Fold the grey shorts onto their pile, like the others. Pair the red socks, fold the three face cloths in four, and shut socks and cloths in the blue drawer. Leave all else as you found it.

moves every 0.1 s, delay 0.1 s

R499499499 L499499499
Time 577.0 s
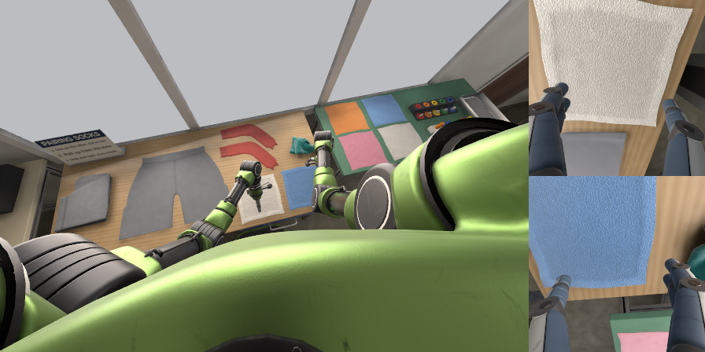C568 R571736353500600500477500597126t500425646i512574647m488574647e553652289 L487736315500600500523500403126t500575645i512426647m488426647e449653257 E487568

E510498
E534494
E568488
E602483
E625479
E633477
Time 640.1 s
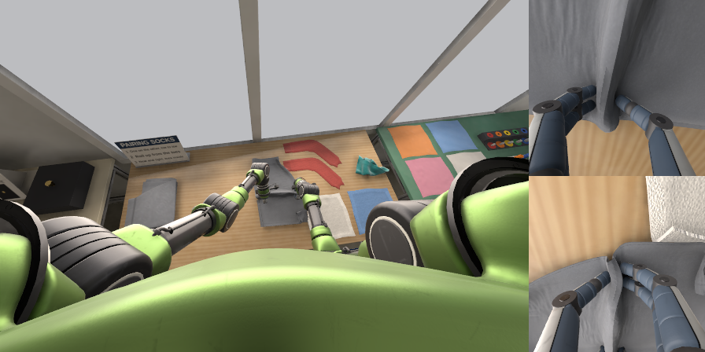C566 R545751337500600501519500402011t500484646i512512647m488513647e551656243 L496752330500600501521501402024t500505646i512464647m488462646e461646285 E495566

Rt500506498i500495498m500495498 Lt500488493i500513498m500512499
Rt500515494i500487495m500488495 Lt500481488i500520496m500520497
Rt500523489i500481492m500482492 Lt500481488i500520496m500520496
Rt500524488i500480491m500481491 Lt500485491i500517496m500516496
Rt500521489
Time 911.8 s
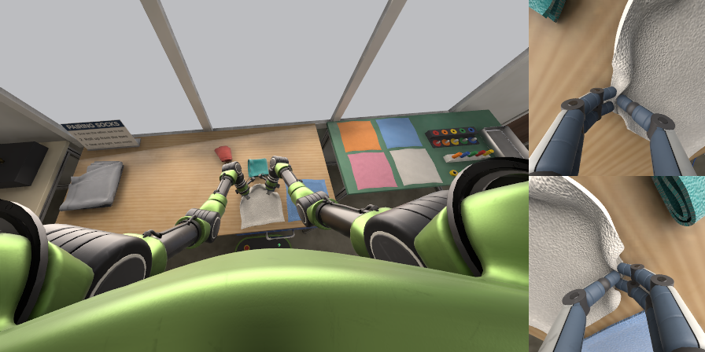C566 R508753342501600502547498588000t500495645i512509647m488503646e540650288 L468753335499600502561503421001t500509646i512491648m488490647e446652275 E495566

R501492495 L501493495499501499500
R501488492502501501500 L501489492501501499500
R501485489504500501500 L502485488504500500500
R502483485506500501500 L502483486506500500500
R502484486506500501500 L502485486506500501500
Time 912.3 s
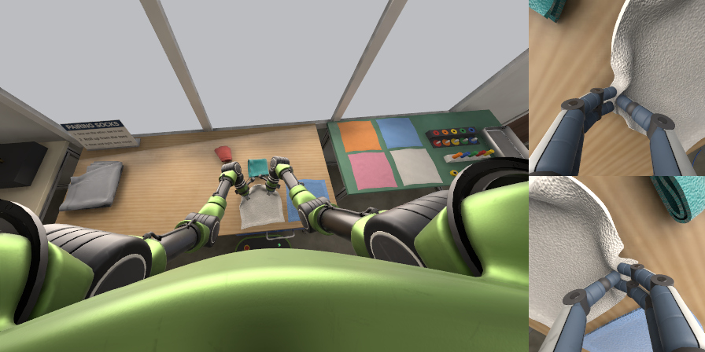C566 R508750339500600504548497588000t500496645i512509647m488502645e542652281 L468750332500600503560503420001t500509646i512491648m488490647e445653269 E495566

L501490491
R501495496
L500498499
hold
hold
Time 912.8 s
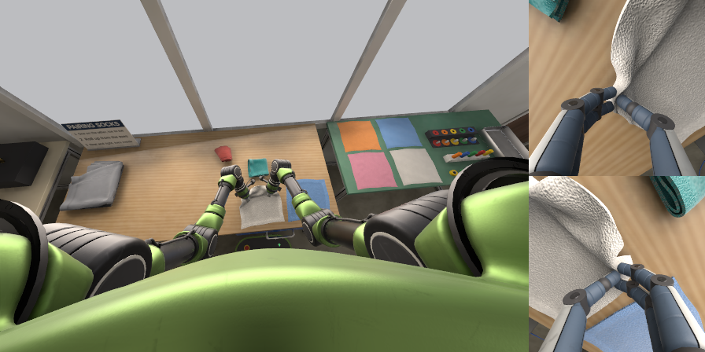C566 R509746337499600509548493587000t500496645i512509647m488502645e544654273 L469746330499600508560507421001t500509646i512491648m488490647e444655262 E495566

hold
hold
hold
hold
R502494493503500500500 L501494494503499500500
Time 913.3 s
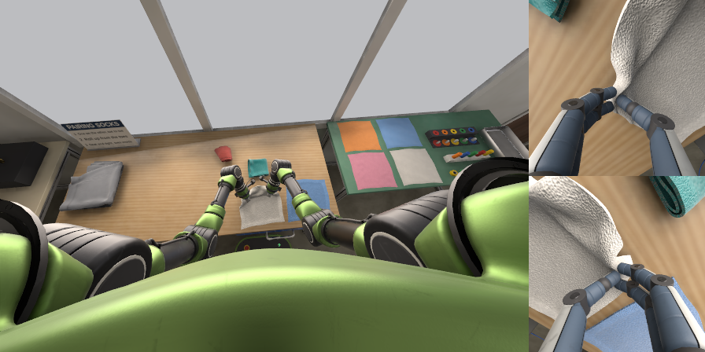C566 R509746337499600509548493587000t500496645i512509647m488502645e545654273 L469746330499600508560507421001t500509646i512491648m488490647e444655261 E495566

R504487487506500500500 L501487487506499500500
R506481480508500500500 L501481480509499500500
R507478477509499500500 L501478476510500500500
R507481474509499500500 L501481474510500500500
R507484472509500501500 L502484472510500500500
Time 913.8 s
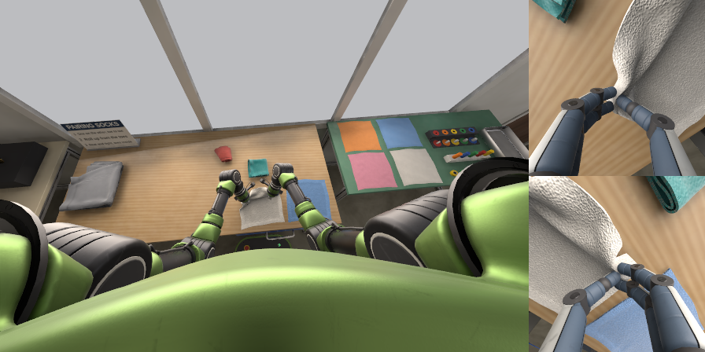C566 R510740331499599517548485587000t500496645i512509647m488502645e550656258 L469740324499598517561514422001t500508646i512491648m488490647e441656246 E495566

R507487471509500501500 L502487471509500501500
R507488473509500501500 L502488472509500501500
R505491479 L501491479
R503495488504500500500 L501494488504500500500
R501498495
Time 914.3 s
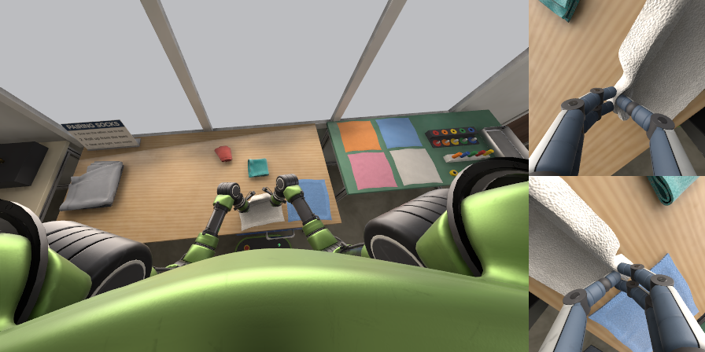C566 R513735322498596528548476585000t500497645i512509647m488502645e555656245 L470735315498596528561523424001t500508646i512491648m488490647e438655233 E495566

hold
hold
hold
L500500499
L500501498
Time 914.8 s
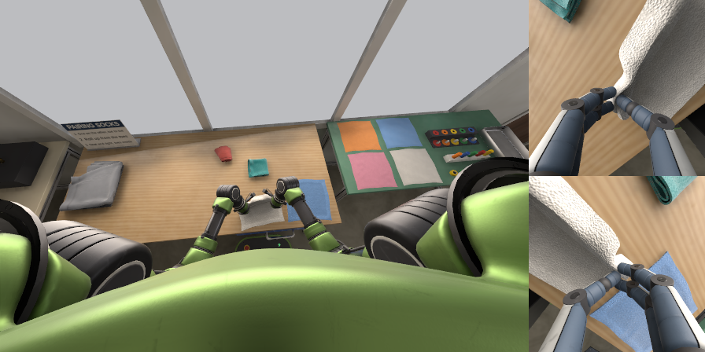C566 R513735321498596529548475584000t500497645i512509647m488502645e556656244 L470735314498596529561524425001t500508646i512491648m488490647e437655231 E495566

hold
hold
hold
hold
R501506489505500501500 L502507489505500501500
R503513478511500502500 L504513478510500501500
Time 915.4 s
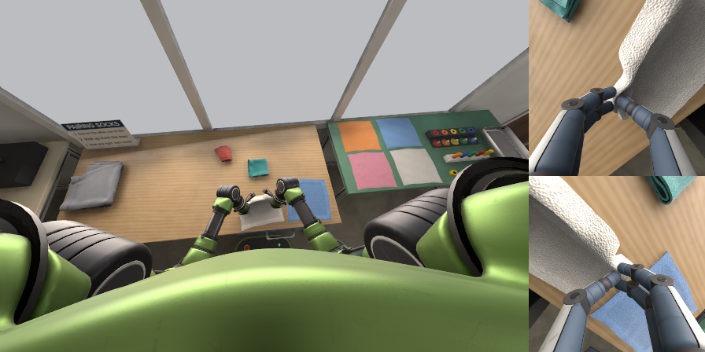C566 R513735321498596529548475584000t500497645i512509647m488502645e556656244 L470735314498596529561524425001t500508646i512491648m488490647e437655231 E495566

R505519468515500502500 L506518468515500502500
R506519465517500502500 L506519465517500502500
R505521467517500502500 L505521466517500502500
R505523469517500502500 L504523469516500501500
R505525471516500502500 L504524471516500501500
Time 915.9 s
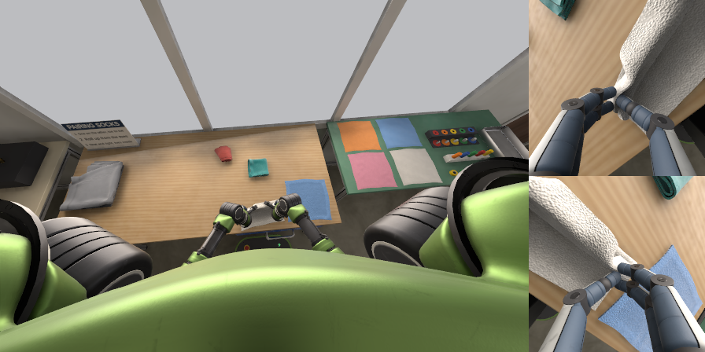C566 R514741312497589546549462579000t500497645i512509647m488502645e565652232 L472742305495589546560539430001t500508646i512491648m488489647e428652220 E495566

R505524473515500501500 L504523473515501501500
R504517480511500501500 L503517480511501500500
hold
hold
hold
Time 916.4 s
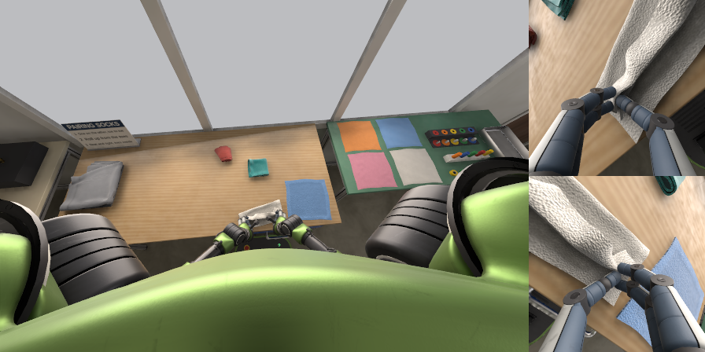C566 R516749303496579561549448570000t500497645i512509647m488502645e576649228 L473749295495579561559552438001t500508646i512491648m488489647e417649219 E495566

hold
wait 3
L500500501
hold
hold
hold
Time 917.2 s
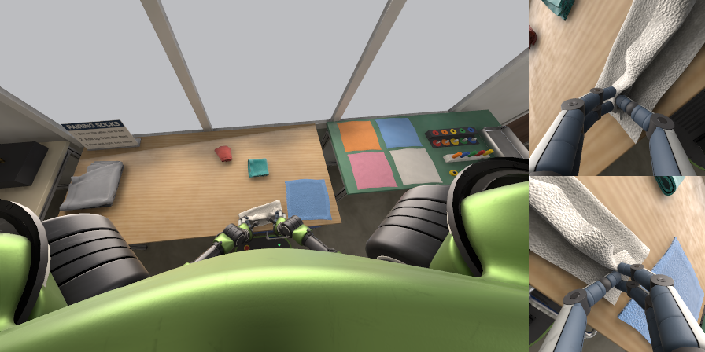C566 R516750302495579562549448570000t500497645i512509647m488502645e576649228 L473750295495579561559552438001t500508646i512491648m488489647e417649219 E495566

L499500503
L499499506
R500500500500499500500 L498499509
L499500509
L499500507
hold
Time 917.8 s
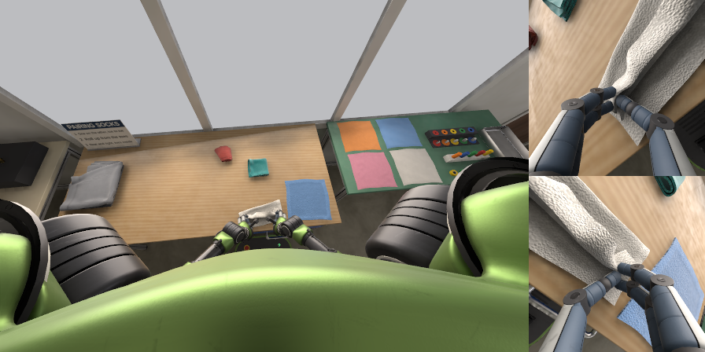C566 R516750303495579562549448570000t500497645i512509647m488502645e576649228 L473750298495579561559551438001t500508646i512491648m488489647e419650219 E495566

hold
hold
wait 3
R501499502497500500500t500512493i500487494m500493496 L499499502498500500500t500486492i500514493m500512494
R502498504494500499500t500499498i500498497m500505499 L498498503495500500500t500498497i500503497m500502497
R503497506491500499500t500485500i500510499m500517501 L497498505492499499500t500512500i500490499m500491499
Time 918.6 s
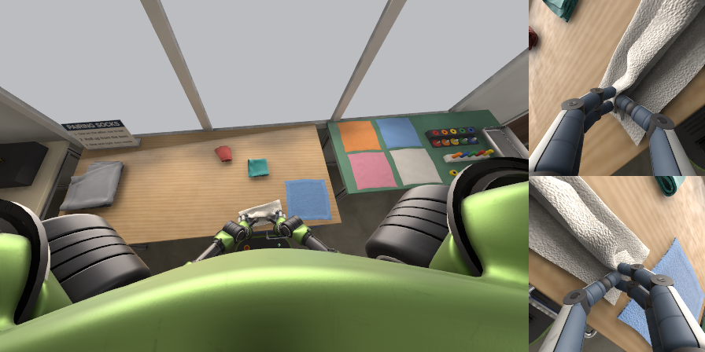C566 R516750303495579561549449571000t500497645i512509647m488502645e576649228 L472749298495579561559551438001t500508646i512491648m488489647e420650219 E495566

R503496507491501499500t500482501i500515500 L496498505491499499500t500517500i500485499m500487499
R504496507491501499500t500480502i500515501m500517502 L496498505491500499500t500517501i500485500m500487501
R503496507491501499500t500489501i500508501 L496497505491500499500t500512500i500491500m500493500
R504497506490500499500i500503500 L497497505491500499500t500507500i500497500
R503497506491500499500 L497497505491500499500t500501500
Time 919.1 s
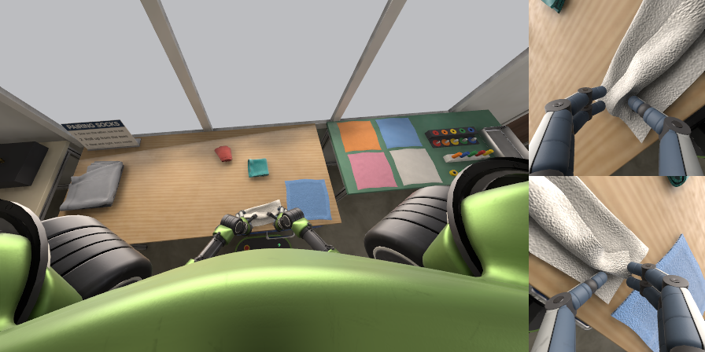C566 R518748305496586551549457576030t500476646i512524647m488522647e570650227 L471749300496586551560543433032t500526645i512476647m488476647e425651218 E495566

Lt500498500
L499498502496500500500t500497500
R501499500499500500500
hold
hold
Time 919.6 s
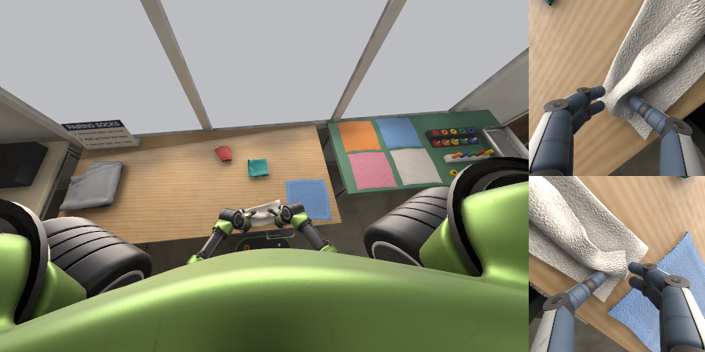C566 R518748306497590544548463579032t500475646i512524647m488524647e566651229 L470748301497590544560537429033t500526645i512476647m488476646e429652220 E495566

R500500500
hold
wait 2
R496499503495501500500t500496500i500504500m500504500 L501499501495499499500t500505500i500495500m500495500
R493498507491501500500t500489500i500511500m500511500 L502499503490499499500t500508500i500492500m500492500
R490497511487502500500 L503498506486498498500
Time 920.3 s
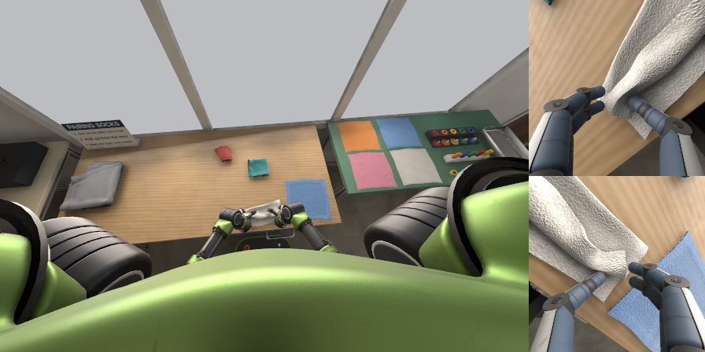C566 R518748307497591542549465580036t500473646i512526647m488526647e564652231 L470748301497591542561535429037t500528645i512474647m488474646e430652221 E495566

R490497511485502499500 L504498507484498498500
R489497512485502499500 L504498507483498498500
R489497511485502499500 L504499506483498498500
R489499507485502500500 L505501503485498498500
R489502502485503500500 L505503500486498499500
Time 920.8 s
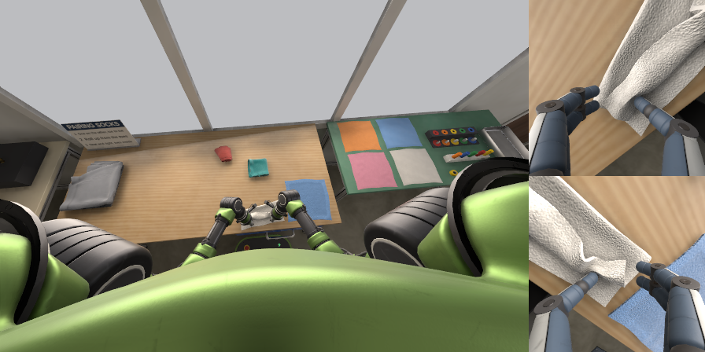C566 R514747310498597523551481584054t500464646i512535647m488535647e557655242 L472748303498598521563517425048t500533645i512468647m488468646e436655231 E495566

R489504499485503499500 L505505498487497499500
R490505497485503499500 L505505496488497499500
R493504492489502499500 L505504491491497499500
R498504486493502500500 L505502485494498499500
R501503480496502500500 L505501478496498500500
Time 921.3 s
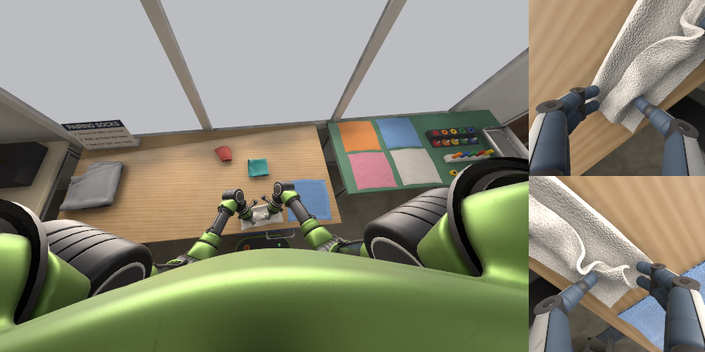C566 R510748310500600505554496584054t500464646i512535647m488535647e553656251 L474749302499600505566504425048t500533645i512468647m488468646e439656238 E495566

R503502477497502500500 L505501475498498500500
R504502477498502500500 L506501475498498500500
R504502479498502500500 L505501478
R502502486 L504500485499498499500
R501501492 L502500492
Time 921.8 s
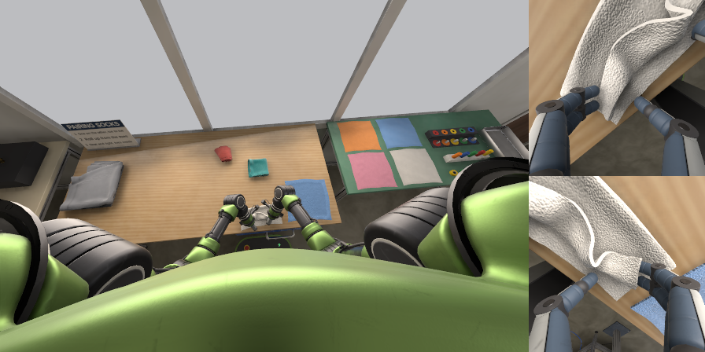C566 R511750301500600500556500583054t500464646i512535647m488535647e556656246 L476750293499600501568501427048t500533645i512468647m488468646e436655233 E495566

R500500497
hold
hold
hold
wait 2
L500499499
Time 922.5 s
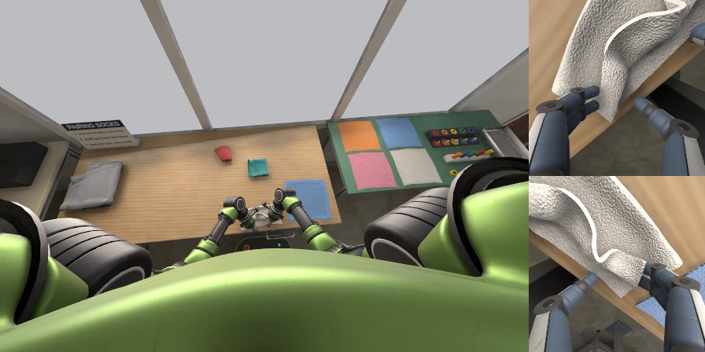C566 R511750300500600500556500583054t500464646i512535647m488535647e556656245 L476750291500600501569500428048t500533645i512468647m488468646e436655232 E495566

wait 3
R501499493501500500500 L501499493
R501498486 L502499487500501501500
R502498480502500500500 L503499481501501501500
R502498477 L503498480
R503499477502500500500 L502499479
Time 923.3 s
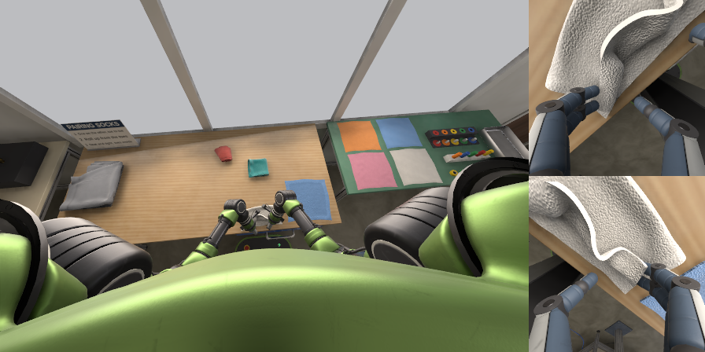C566 R511750296500600501557499582054t500464646i512535647m488535647e558655242 L477750287499600501569501427048t500533645i512468647m488468646e435655230 E495566

R503499477502501500500 L501499479501500500500
R504500478 L500500479502500500500
R504500479502500500500 L500499479
R504497481503500500500 L499496481503500500500
R504492484505500501500 L499491485504500500500
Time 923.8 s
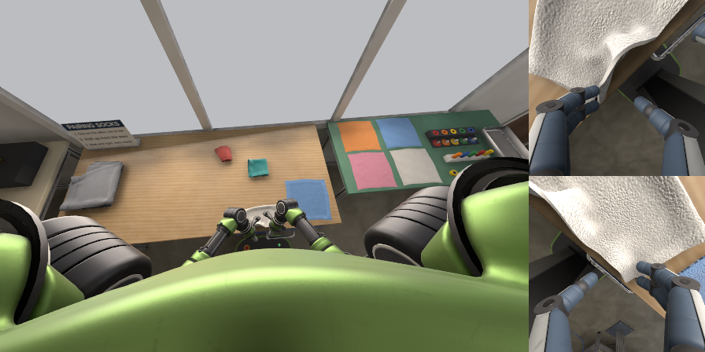C566 R513749286500600504557497582054t500464646i512535647m488535647e564653235 L477749279499600503568503427048t500533645i512468647m488468646e429653223 E495566

R504488487506500501500 L498488487506500500500
R504487489506500501500 L498487489506500500500
R503490492 L498490492
L499494495
L500498499501500500500
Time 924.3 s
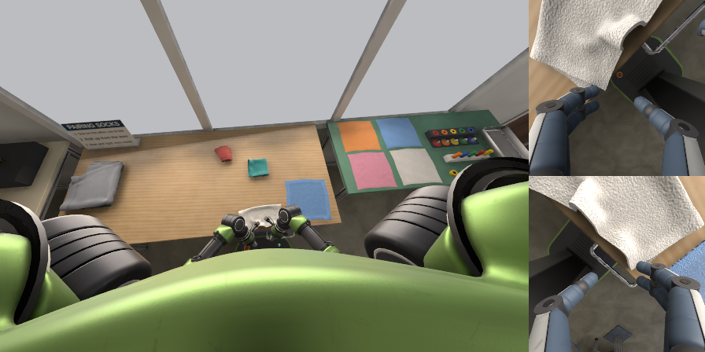C566 R514745283499599510557492582054t500464646i512535647m488535647e570651229 L477745275499600510569508428048t500533645i512468647m488468646e423650218 E495566

hold
hold
hold
hold
R499500504499501500500t500504500i500496500m500496500 L500501504499499500500t500496500i500504500m500504500
R499501508498501500500t500512500i500488500m500488500 L500501509498498499500t500488500i500512500m500511500
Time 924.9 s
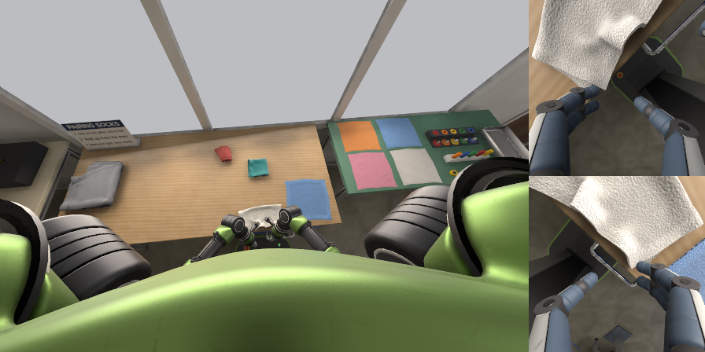C566 R514745282499599510557492582054t500464646i512535647m488535647e571650228 L477745275499599510569508428048t500533645i512468647m488468646e422650217 E495566

R499502511496502500500t500512500i500488500m500488500 L501502514496497499500i500512500m500511500
R499502512496502500500t500512500i500488500m500488500 L501502516496497499500t500499500i500501500m500501500
R498502512496503500500t500505499i500496499m500496499 L501502517496497499500t500494498i500505498m500505499
R498503512496503500500t500503500i500497500m500497500 L500503516496497499500t500499500i500501500m500501500
R499505510496503500500t500504499i500497499m500496499 L500504514497497500500t500493499i500507499m500505499
